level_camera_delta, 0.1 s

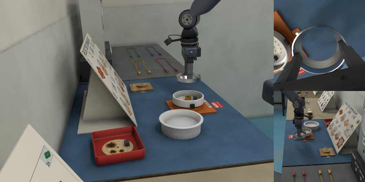R 194 317 1045, -1 100 0, 6 0 100, 74. Base. Camera 1225, -2 34 94, 100 5 0

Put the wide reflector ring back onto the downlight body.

R489491447500459500503 B500500500
